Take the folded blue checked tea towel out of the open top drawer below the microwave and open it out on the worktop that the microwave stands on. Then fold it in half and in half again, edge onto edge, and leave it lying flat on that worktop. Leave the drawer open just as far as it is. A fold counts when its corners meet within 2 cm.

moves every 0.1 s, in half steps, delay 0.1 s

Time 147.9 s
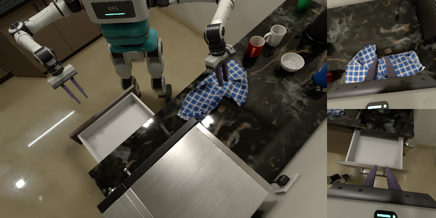C563 R376721379534586463426500432034e301675456 L557716385527592471426500432025e559662477

L566566465492500494500
L564566465492500492500
L562566465492500492500
L555566468492500494500
L545562476492502496500
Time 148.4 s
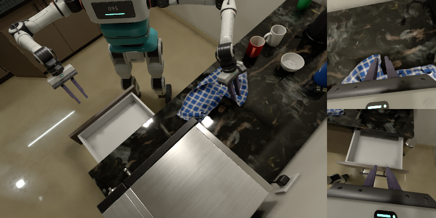C563 R376721379534586463426500432034e301675456 L574734376532588466427501432025e558664472

L527552485e495504486
L510540492e495498486
L502526498
L500516500
hold
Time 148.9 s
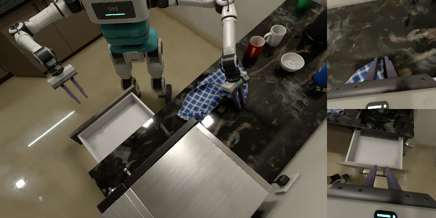C563 R376721379534586463426500432034e301675456 L579746373533587463426500433025e557665470

L500504502
hold
hold
L500504500502502500475
L500504502502502498500
L500504502500500500500
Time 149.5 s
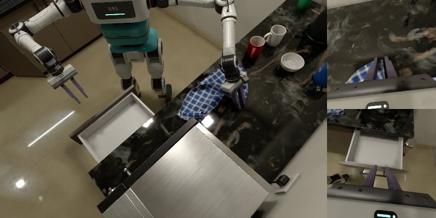C563 R376721379534586463426500432034e301675456 L579746373534586463425501433020e557665470

L500504500500498502500
L500504500500498502500
hold
hold
hold
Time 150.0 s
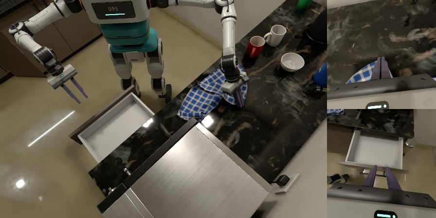C563 R376721379534586463426500432034e301675456 L579746373534586463426500433002e557665470

hold
L500498502500498500500
L500462510498496502500
L501420520496492502500
L502406534494486504500
L504412546492480506500
L505422558488474505500
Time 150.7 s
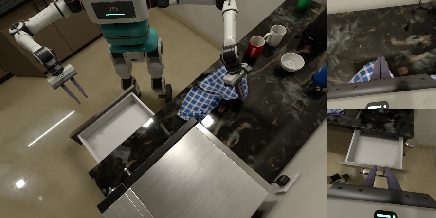C563 R376721379534586463426500432034e301675456 L579732377535586462430496428002e559665478

L507432568486470507500
L507446572484468507500
L505460572484468507500
L505472572486468507500
L505480572486468509500e494540556
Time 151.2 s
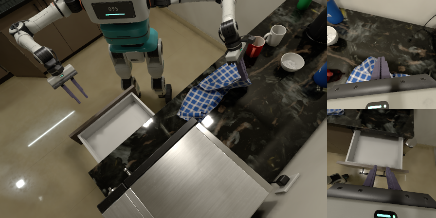C563 R376721379534586463427500432034e301675456 L581714398541582460456479413002e561675500

L505488572484468509500e489544558
L505496572484468507500e485542557
L505504574486468507500e481542557
L505510572486470507500e477542557
L505518572486470507500e473540559
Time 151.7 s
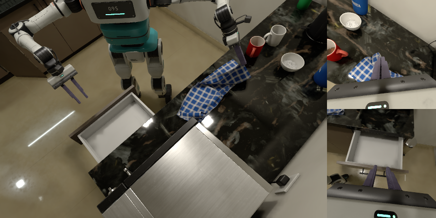C563 R376721379534586463427500432034e301675456 L582712418547579460485462409002e556687516

L503528572486468509500e467542561
L503538572484468509500e457546564
L503550572486470507500e449546568
L501564566486472505500
L502576556488474505500e449512570
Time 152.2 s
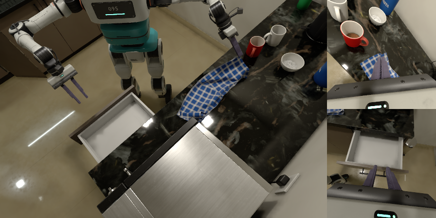C563 R376721379534586463426500432034e301675456 L583722438552577463515449415002e543700535

L502574542492482506500e465480561
L501568528494488504500e482466545
L499562518496492502500e493468528
L499552512498496502500e497476516
L500530506e500486508
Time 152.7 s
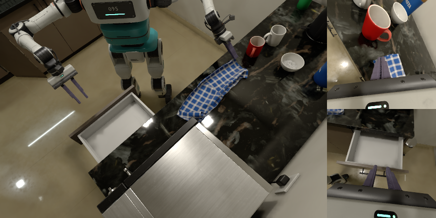C563 R376721379534586463426500432034e301675456 L583741447555576465528444422002e538693546

L500510502
hold
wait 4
L502498500
hold
hold
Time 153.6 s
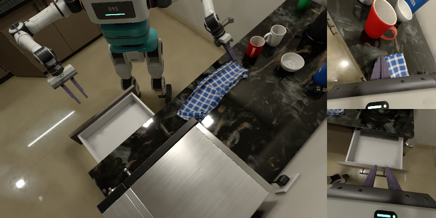C563 R376721379534586463426500432034e301675456 L583743448555576465528444422002e538692546

hold
hold
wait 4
L502504498e504494498
L502508498e506486500
L500508500e506482500
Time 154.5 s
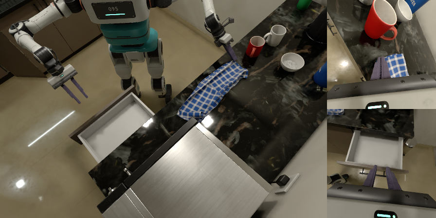C563 R376721379534586463426500432034e301675456 L583744448555576465528444422002e539691546

L496504504e504482502
L487504511e498482510
L483504517e493480516
L481502521e489480520
L481502519e491478516
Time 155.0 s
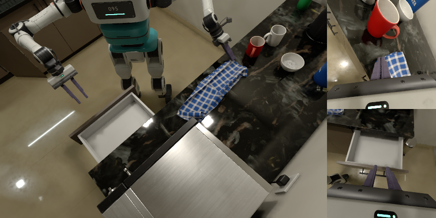C563 R376721379534586463426500432034e301675456 L580745451555576465528443422002e538686549

L489498512e498478510
L498494504e504480502
Le506486496
hold
hold
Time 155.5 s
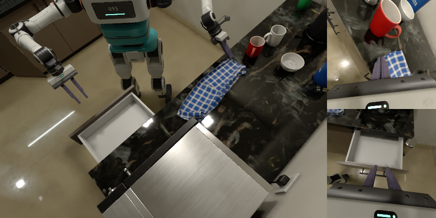C563 R376721379534586463426500432034e301675456 L579744452555576465528444422002e538681550

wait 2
L500496500500500500512
L500492500500500500518e504484500
L500490502e506474498
L498492500e506476500
L500492498e506478500
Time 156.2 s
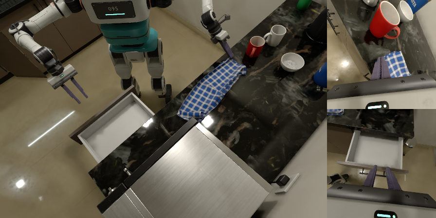C563 R376721379534586463426500432034e301675456 L579742452555576465528444422020e539677550

L498492500e504480500
L492484506e496484508
L486474509e489488514
L484470509e492486508
L484472503502498504500e500488500
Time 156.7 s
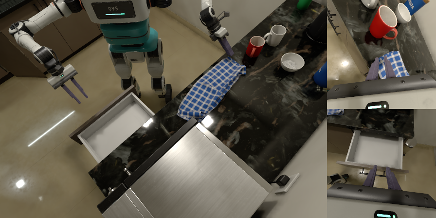C563 R376721379534586463426500432034e301675456 L576736454555576465528444422020e538673551

L492484496509494514500
L501498484519490523497
L503506476523488527500
L503508472523486527500
L503506472521486527500
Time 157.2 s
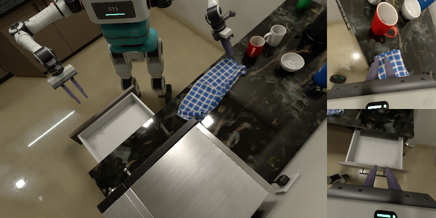C563 R376721379534586463426500432034e301675456 L575735449540590483545465418017e551669536

L503506474521486527497
L503506474523488527500
L503504474521490525500
L501502484511492515500
hold
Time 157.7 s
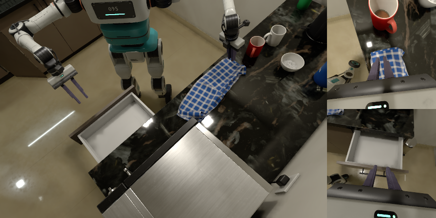C563 R376721378534586463426500432034e301675456 L576737443519598504559492420014e559669516

hold
hold
L502508496498486498500
L500514494498470496500
L500516492498466496500e507504482
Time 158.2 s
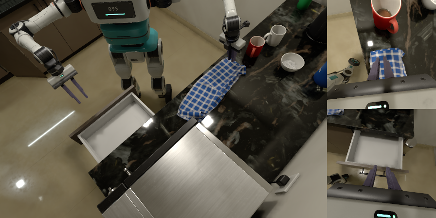C563 R376721379534586463426500432034e301675456 L576738442519598504566490425014e559669515

L500516492496466496500e505506484
L500516494496464498500e505502484
L500518494496466498500e505500484
L500520496498476498500e505500486
L500522498500486498500e504500490
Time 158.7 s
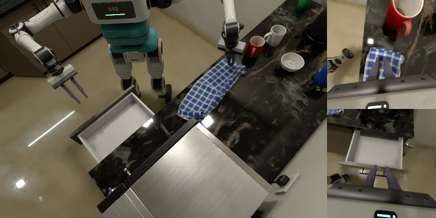C563 R376721379534586463426500432034e301676456 L576743441520598508586486452014e560669510

L500518498e502500494
L500514498500498500517
L508508496502498506500
L514502493506500510533
L516502491506502510500
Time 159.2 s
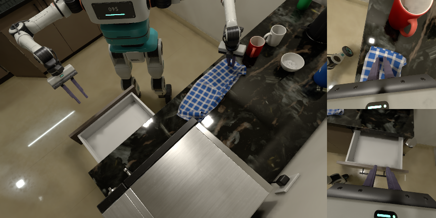C563 R376721379534586463426500432034e301676456 L578746440517598511588490454015e561669506

L514500491502500506540
L514500493502500504526
L516502493502500504524
L518502491
L516502491500500500517
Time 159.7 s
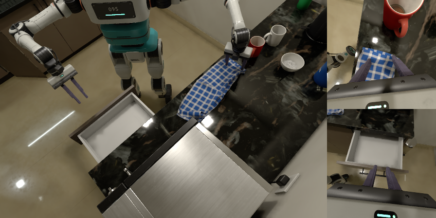C563 R376721379534586463426500432034e301676456 L582746437512598513589496454079e561669502

L516502491500500500500
L516502493502500502516
L516502491
L516502491500502500516
L518500491
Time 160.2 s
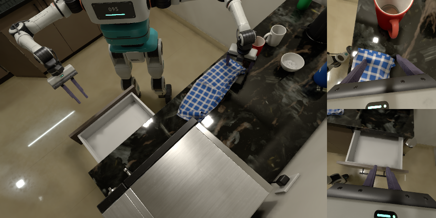C563 R376721379534586463426500432034e301676456 L587746435510598514589498454128e561670497

L516500493
L510500496
L504500498
hold
hold
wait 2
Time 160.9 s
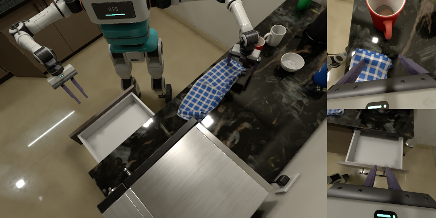C563 R376721379534586463426500432034e301676456 L589746434510598514588497453128e561670496

L500502500
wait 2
L500492500
L500476500500498500478
L500454500
L502440498500502500469
L506454492500516500500
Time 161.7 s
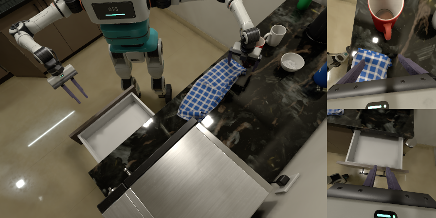C563 R376721379534586463426500432034e301676456 L589739434510599514589497454105e561669496

L508478490502528500494
L509490488502534500500
L509496488500536500493
L511498486500538500500
L511498486500538502494
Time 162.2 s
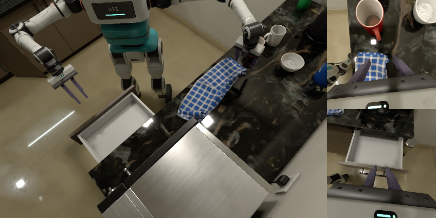C563 R376721379534586463426500432034e301676456 L591734431513598511572498431084e561669495

L511498484500538502500
L511498486500538500493
L511498486500538500500
L511498486500536500494
L511498484500536500500
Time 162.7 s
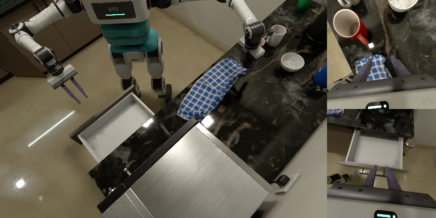C563 R376721379534586463426500432034e301676456 L594733427515599506542499409065e561669494

L511498484500538500493
L511498486500538500500
L511500486502538500494
L511500486502538502500
L509498486500538502494
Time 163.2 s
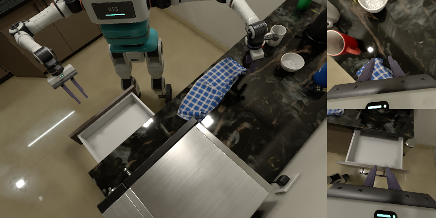C563 R376721379534586463426500432034e301676456 L597733423516599501506500400052e561669493

L509498484500538500500
L509498484500536500493
L509498484500536500500
L511498486500538500494
L511498488500538502500
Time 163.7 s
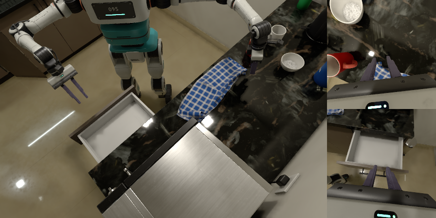C563 R376721378534586463426500432034e301676456 L599732419515599496474500403039e561669491

L509498486500538502493
L509498484500538500500
L509498486500534500500
L504500494500520500500
L502500498500508500500
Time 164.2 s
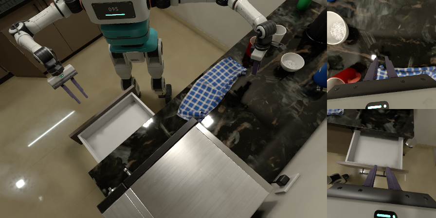C563 R376721379534586463426500432034e301676456 L602732415511599492442500419026e561669488

hold
hold
L488518507502508502500
L475536517502518502496
L473542519502522502500
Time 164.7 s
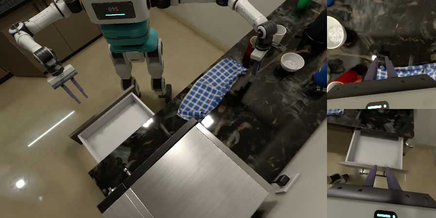C563 R376721378534586463426500432034e301676456 L600734416510599492435500424026e561669490

L475538517502522504500
L481532513502512502500
L487526511
L489518512
L491514512
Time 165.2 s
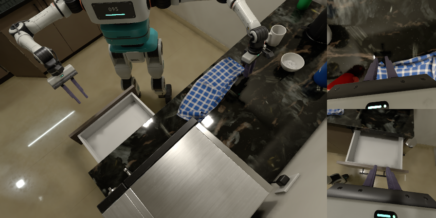C563 R376721379534586463426500432034e301676456 L595743420508599492427500432026e561669495

L494512508
L496512504
L498512500
L500510500
L502506500
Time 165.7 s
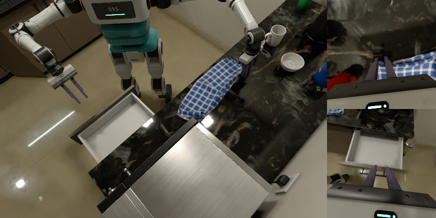C563 R376721379534586463426500432034e301676456 L594747421508599492427500432022e561668496

hold
hold
L500506500500504500478
L500506500500506500500
L502504500500502500500
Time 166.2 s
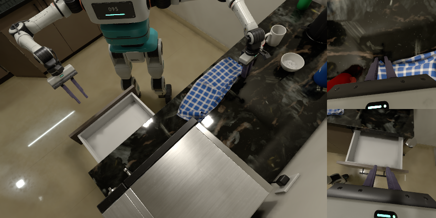C563 R376721379534586463426500432034e301676456 L594747422507599492425500434022e561668496

L502506500500496500500
hold
hold
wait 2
L504486500
L510468498
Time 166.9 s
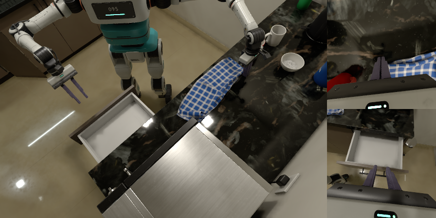C563 R376721379534586463426500432034e301676456 L594746422508599492426500432002e561668496

L514458501
L514456503
L516452505
L518448507
L518448509
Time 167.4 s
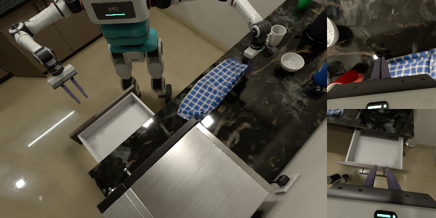C563 R376721379534586463426500432034e301676456 L598734422507599492426500432002e561668496

L516452509
L510472506
L502492502
hold
L500500498
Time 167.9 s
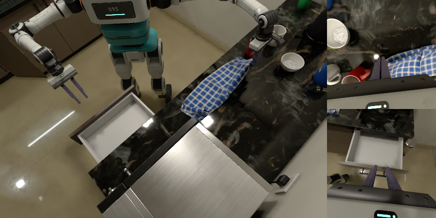C563 R376721379534586463426500432034e301676456 L601726424508599492426500432002e561668496

hold
L500500500
hold
L506514498
L516534497
L522546495
L520548493
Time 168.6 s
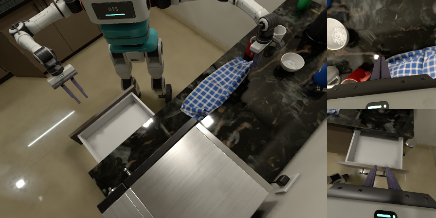C563 R376721379534586463426500432034e301676456 L603732423507599492426500432002e561668494

L516544495
L510538496500500500500
L508536496
L506534496500500500511
L504528496
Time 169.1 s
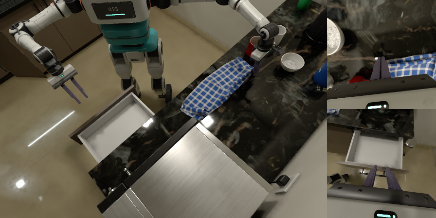C563 R376721379534586463426500432034e301676456 L606742422507599492426500432002e561669490

L504518498500500500512
hold
L500500500500500500518
L500498500
L500496500
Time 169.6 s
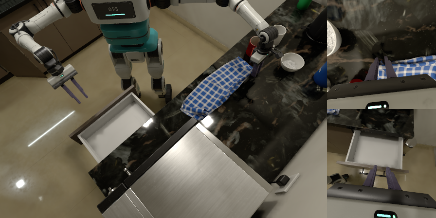C563 R376721379534586463426500432034e301676456 L607745421507599492426500432022e561670489

L502494498
L502490498
L502492498
hold
hold
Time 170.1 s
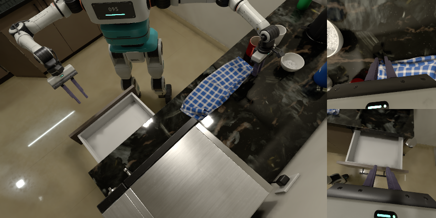C563 R376721379534586463426500432034e301676456 L608744421507599493426500432022e561670489

L498494498
L492462492
L483432483
L463434466498502498500
L444452445496506496503
L429472433496506496500
